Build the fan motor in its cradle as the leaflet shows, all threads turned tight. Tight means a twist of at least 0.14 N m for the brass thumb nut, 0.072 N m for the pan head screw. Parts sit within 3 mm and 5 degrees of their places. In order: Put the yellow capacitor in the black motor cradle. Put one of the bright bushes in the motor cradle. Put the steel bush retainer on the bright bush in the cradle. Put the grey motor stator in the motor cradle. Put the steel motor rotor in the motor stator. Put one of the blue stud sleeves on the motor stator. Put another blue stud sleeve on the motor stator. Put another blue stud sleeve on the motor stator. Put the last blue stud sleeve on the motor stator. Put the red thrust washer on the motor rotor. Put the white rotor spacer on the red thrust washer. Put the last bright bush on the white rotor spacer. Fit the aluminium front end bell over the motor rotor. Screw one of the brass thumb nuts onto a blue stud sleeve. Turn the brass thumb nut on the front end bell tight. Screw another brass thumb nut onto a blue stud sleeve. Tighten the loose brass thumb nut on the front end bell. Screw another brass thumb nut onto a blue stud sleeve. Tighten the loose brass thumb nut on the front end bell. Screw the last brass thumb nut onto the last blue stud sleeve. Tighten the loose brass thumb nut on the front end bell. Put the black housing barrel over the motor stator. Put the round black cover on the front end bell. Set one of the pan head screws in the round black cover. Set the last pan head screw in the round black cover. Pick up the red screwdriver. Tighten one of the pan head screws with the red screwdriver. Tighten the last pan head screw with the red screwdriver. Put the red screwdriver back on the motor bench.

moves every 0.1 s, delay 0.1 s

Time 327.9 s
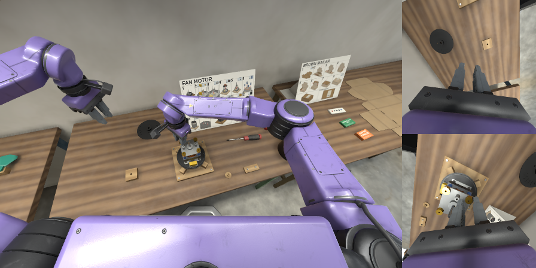C558 R476633328499600500416499554023e559573310 L412598331501600500474500403023e372541257 E500557

R500508500500421500500
R500516500500427500500
R500517499500446500500
R500513500500467500500
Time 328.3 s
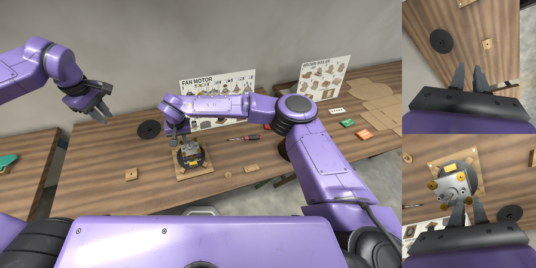C558 R476635328500600500404500473023e558568310 L412598331501600500474500403023e372541257 E500557

R501506500
hold
hold
hold
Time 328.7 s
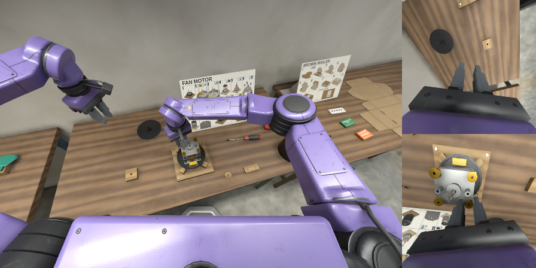C558 R476638328500600500415500447023e557568310 L412598331501600500474500403023e372541257 E500557

R500500500500500500477
hold
hold
hold
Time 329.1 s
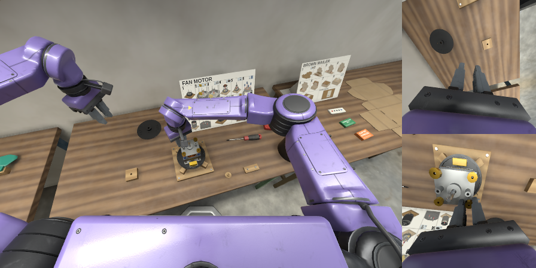C558 R476638328500600500415500447018e557568310 L412598331501600500474500403023e373541257 E500557

R500500500500501500500
R500500500500519500500e501507500 Le500500499
R500500500500541500500
R500500500500561500500
R500500500500572500500
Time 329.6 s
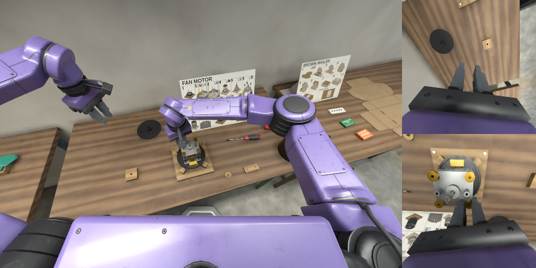C558 R476638328500600500408500460018e558570310 L412598331501600500474500403023e373541257 E500557

R500500500500576500500
R501500500500578500500e502518499
R501500500500578500500
R501500500499579500500
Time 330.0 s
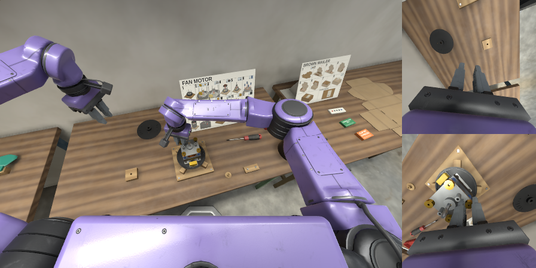C558 R476638328500600500406500534018e558573310 L412598331501600500474500403023e373541257 E500557

R501500500499579500500
R501500500499579500500
R501500500500579500500e500519497
R501500500500578499500
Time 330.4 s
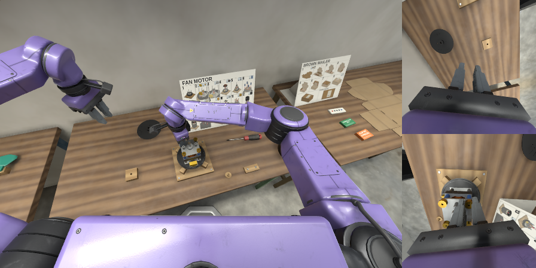C558 R476638328499600500462500592018e559579310 L412598331501600500474500403023e373541257 E500557

R501500500500578499500
R501500500500578499500
R501500500500579500500e498522495
R501500500500579500500
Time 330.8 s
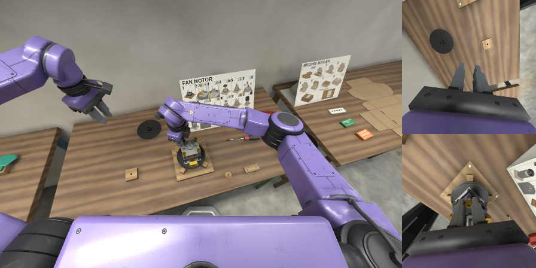C558 R476638328500600500542500591018e558585308 L412598331501600500474500403023e373541257 E500557

R501500500500579500500
R501500500500579500500
R501500500500578500500
R501500499500578500500e494523491
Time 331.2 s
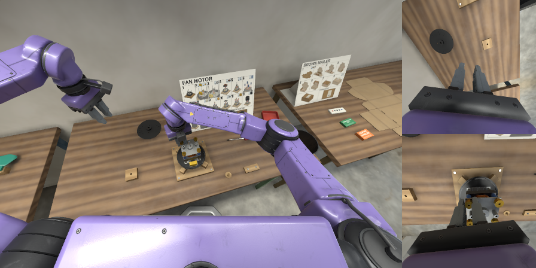C558 R476637328500600500595500530018e558591307 L412598331501600500474500403023e373541257 E500557

R501500499499578500500
R501500499499577500500
R501500499499560500500
R501500499500538500500
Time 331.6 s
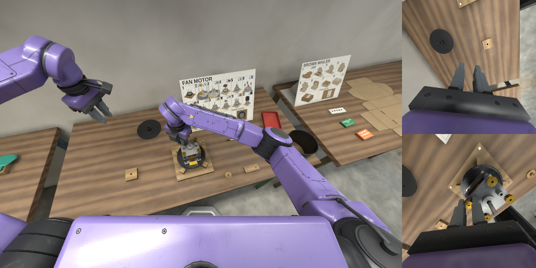C558 R477638328500600500587500451018e556598304 L412598331501600500474500403023e373541257 E500557

hold
R501500499500507499500
hold
hold
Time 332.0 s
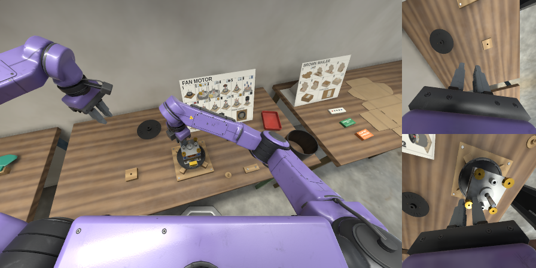C558 R476638328500600500567500426018e555600303 L412598331501600500474500403023e373541257 E500557

R501500499499523500500
R501500499499542500500
R501500499500543500500
R501500499500529499500
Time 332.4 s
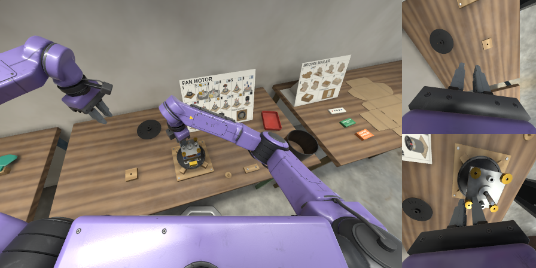C558 R476637328500600500553500415017e555601302 L412598331501600500474500403023e373541257 E500557

hold
hold
hold
hold
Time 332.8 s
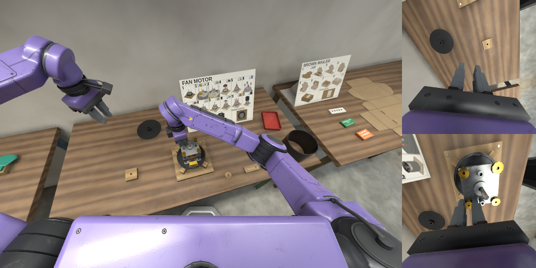C558 R477637328500600500531500405017e554603301 L412598331501600500474500403023e373541257 E500557

R500500499500520500500
R500500499500539500500
R500501499500556500500
R500501499499563500500
